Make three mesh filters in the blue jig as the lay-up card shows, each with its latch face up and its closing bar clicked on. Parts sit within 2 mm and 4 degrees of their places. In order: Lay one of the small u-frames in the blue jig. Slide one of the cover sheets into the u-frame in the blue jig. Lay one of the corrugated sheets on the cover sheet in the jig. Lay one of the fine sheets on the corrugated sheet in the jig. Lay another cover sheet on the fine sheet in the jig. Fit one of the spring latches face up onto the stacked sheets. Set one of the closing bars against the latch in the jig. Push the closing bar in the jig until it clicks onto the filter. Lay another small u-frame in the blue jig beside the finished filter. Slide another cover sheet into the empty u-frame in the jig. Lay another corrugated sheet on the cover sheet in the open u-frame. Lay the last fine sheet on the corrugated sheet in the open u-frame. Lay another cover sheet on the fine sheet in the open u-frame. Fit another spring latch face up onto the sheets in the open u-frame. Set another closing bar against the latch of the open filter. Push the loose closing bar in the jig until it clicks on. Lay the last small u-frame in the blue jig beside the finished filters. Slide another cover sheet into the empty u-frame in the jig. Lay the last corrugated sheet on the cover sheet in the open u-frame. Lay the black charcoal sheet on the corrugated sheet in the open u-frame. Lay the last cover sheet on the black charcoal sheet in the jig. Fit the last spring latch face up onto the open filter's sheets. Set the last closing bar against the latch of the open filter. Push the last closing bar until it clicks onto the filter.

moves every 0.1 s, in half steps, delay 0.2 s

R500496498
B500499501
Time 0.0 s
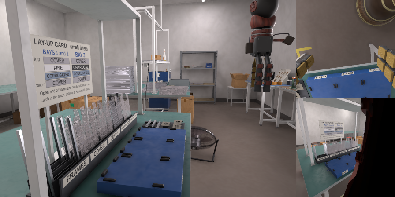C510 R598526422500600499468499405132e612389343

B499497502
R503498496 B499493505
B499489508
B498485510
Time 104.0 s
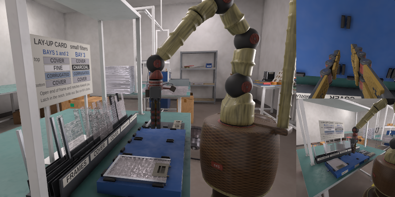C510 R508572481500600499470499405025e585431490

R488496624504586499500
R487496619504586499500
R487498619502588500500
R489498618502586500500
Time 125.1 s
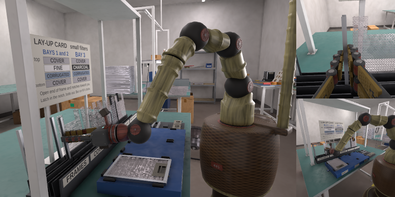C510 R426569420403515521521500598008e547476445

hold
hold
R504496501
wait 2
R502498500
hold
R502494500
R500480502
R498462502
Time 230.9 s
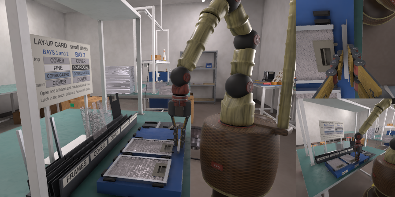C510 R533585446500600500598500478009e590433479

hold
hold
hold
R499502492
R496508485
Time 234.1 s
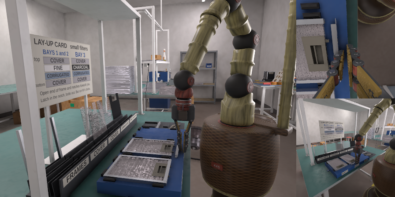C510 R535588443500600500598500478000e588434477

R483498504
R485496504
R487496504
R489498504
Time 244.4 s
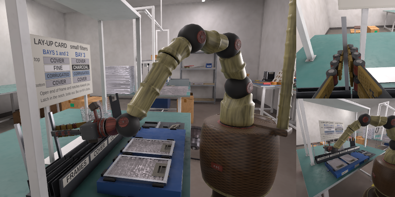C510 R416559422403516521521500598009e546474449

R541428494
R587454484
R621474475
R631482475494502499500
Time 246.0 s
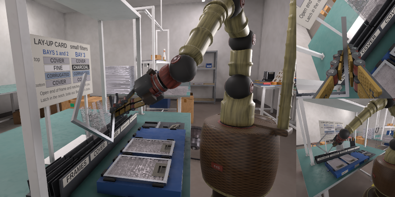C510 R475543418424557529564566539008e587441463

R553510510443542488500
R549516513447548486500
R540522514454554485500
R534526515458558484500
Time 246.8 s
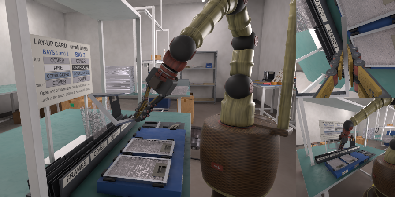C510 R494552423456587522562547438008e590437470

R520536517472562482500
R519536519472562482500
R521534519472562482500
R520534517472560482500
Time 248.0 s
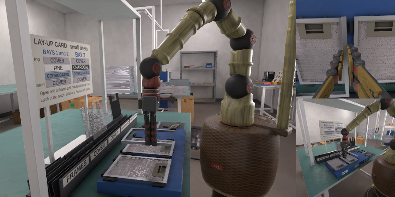C510 R504578429501600500479500402008e575444471

hold
hold
B499499500
B494495500
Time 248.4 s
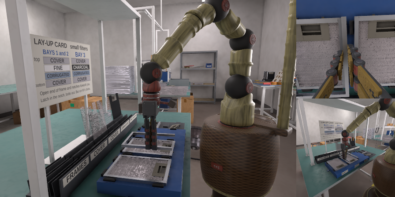C510 R504580429500600500479500402008e575444471

B485488500
R501494506500500500500 B474479500
B465471500
B458466500
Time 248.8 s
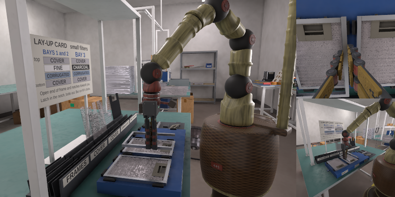C510 R505580434500600500479500402008e576444478

B455463500
B455463500
B458465500
B463470500
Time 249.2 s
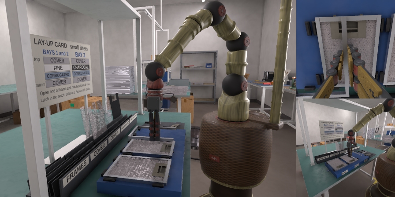C510 R510579460500600500479500402008e581444501

B471477500
B482485500
hold
hold
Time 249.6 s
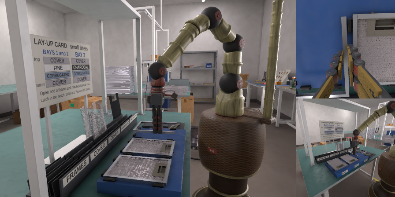C510 R512580476500600500479500402008e583444517

hold
hold
hold
hold
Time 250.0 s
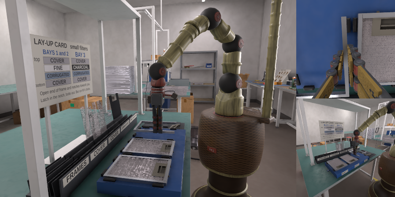C510 R512580476500600500479500402008e583444517

hold
hold
R502510500
R504522501
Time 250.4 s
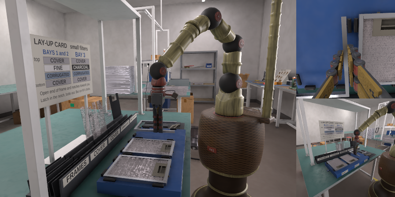C510 R513580476500600500479500402008e583444517

R506530499498500502500
R504526499
R504522501
R502516502
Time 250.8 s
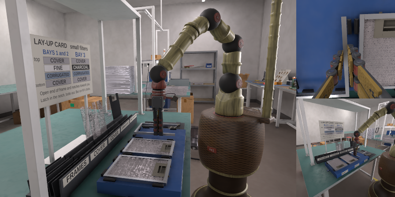C510 R513586475500600499479499402008e582446516

R500510502
R498504502
R498500502
hold
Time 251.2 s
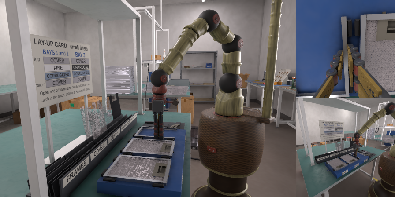C510 R513589475500600499479499402008e580447515

hold
R500498502
hold
hold
hold
R500498502500500500510
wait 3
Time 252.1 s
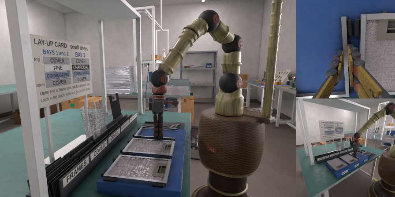C510 R513589475500600499479499402008e580448515

hold
R502498502
hold
hold
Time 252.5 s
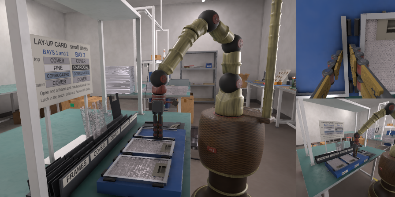C510 R513589475500600499479499402018e580448515

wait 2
R502480502
R500460502
R496434501
R495418503500494500500
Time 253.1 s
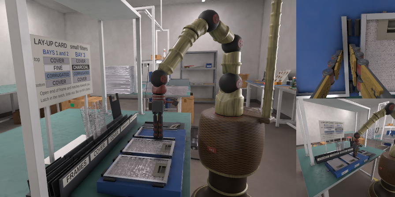C510 R513585475499600499479499402019e582446516

R479406505502478500500
R463408507504462501500
R448424507504450503500
R442444508504444503503
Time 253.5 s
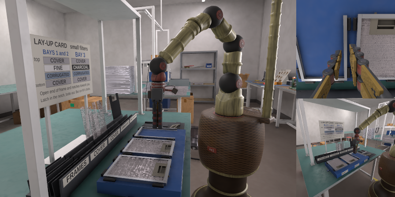C510 R509567476499600500494500400019e586440520

R440454507506442503500
R440454507506442503500
R442452508504442503500
R444452508504442503504
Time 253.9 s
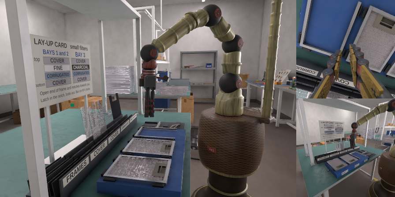C510 R496556478497600502535503406019e582440519

R442454508503442505500
R442454508505442505500
R442454508505442505500
R440454507504442503500
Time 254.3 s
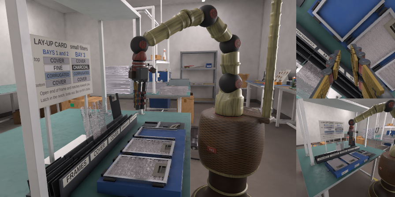C510 R483547479494600503571506429023e577441519

R426458511502444500500
R409464513501446496500
R403478516499458490500
R405492516496472485500
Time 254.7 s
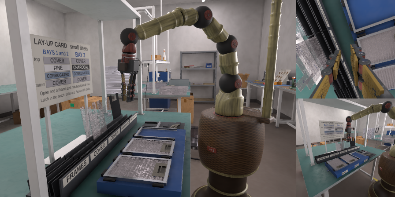C510 R467538481494600502593506464023e567445518

R411500515496482485500
R423504513496490485500
R433506512496496487500
R448508511497500490500
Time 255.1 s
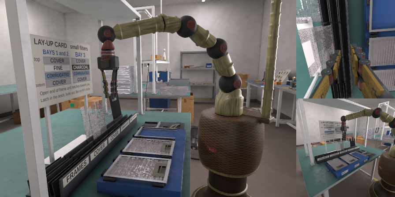C510 R450538484505600499598495478023e545460516

R463506507497500492500
R481502503
R496498501
hold
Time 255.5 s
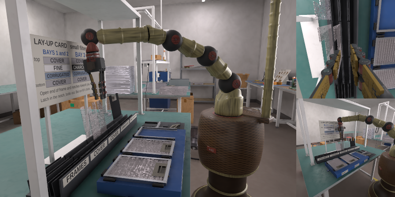C510 R439540486513599497597487480023e532474516

hold
hold
hold
R504498499
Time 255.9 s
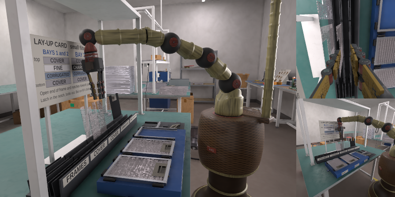C510 R439540486513599497597487480023e532474516

R506498499
hold
hold
hold
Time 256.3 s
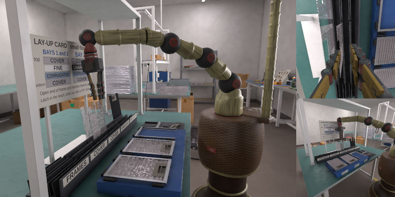C510 R439540486513599497597487480023e532474516

R500510498
R497528495
R493548493
R491560493
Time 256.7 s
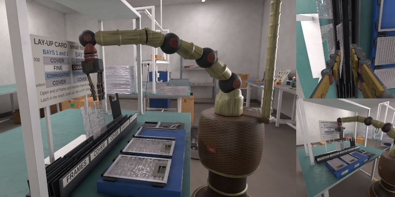C510 R438545486513599497597487480023e531476516

R497564493
R503558496500500500477
R506542499
R508528499
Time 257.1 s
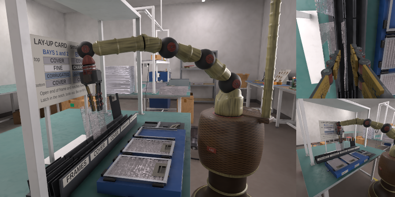C510 R436558484513599497597486480023e529481515

R506512499
hold
hold
hold
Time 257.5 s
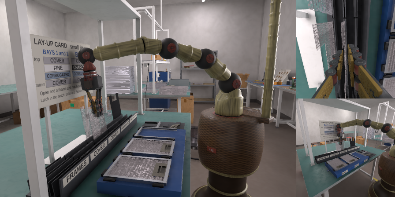C510 R437561484513599497597487480002e529481515

hold
hold
hold
hold
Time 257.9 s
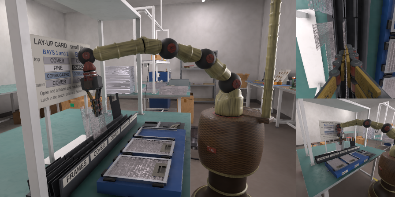C510 R437561484513599497597486479000e529481515

hold
R504494501
hold
hold
hold
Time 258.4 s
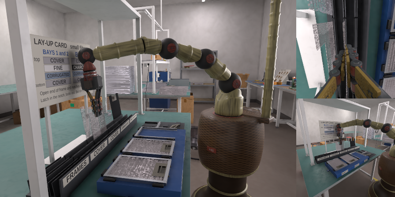C510 R437561484513599497597486479000e529481515

R502484502
R502474502
R502468502
R502468500
R498460500
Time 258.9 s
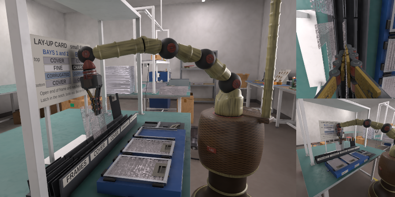C510 R436558485513599497597486479000e529480515

R498454502
R498446502
R500440502
R516434498501500504500
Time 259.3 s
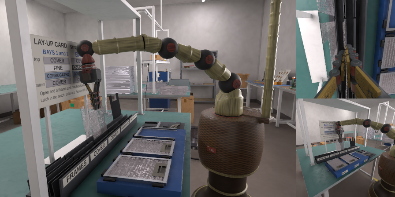C510 R435549485513599497597486479000e528481515

R535440495503500508500
R554454490504500515500
R567476488504500515500e577410499
R571492486504500515500
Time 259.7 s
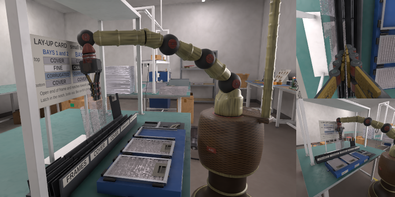C510 R439538484509600498597491479000e537467515

R573496486504500517500
R587498484503500521500
R601494485505502523500
R611498488508502525500
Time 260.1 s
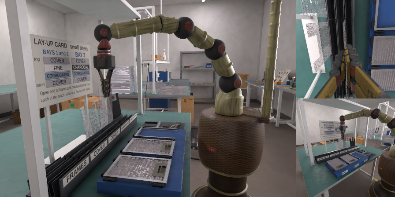C510 R454537481496600501598504479000e558448516

R614508494510502528500
R617518503511502532500
R622524510513502534500
R628528513513504536500
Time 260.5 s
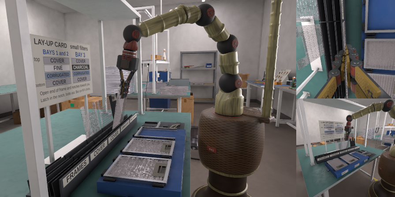C510 R480539479472596508593529479000e586436520

R629530515515504537500
R627532515515504537500
R626534512513504538500
R624538512511504538500
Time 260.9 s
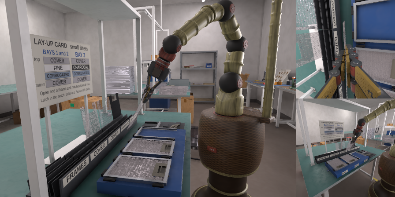C510 R507546481447583519581556482000e610433528

R622542510511502538500
R618548507511500538500
R615552503509500538500
R613556500507498537500
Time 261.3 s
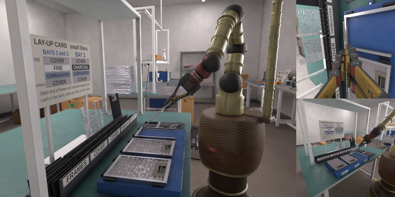C510 R533555482425562525561579488000e620440532

R613562498505496537500
R611564498504496539500
R610564496505496537500
R600564496505496535500
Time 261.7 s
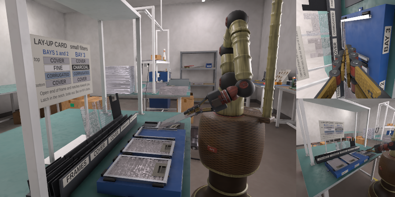C510 R555566481411540524539592493000e623452516

R581560498504498531500
R561558497504502525500
R543554496505508521500
R529550496504510517500
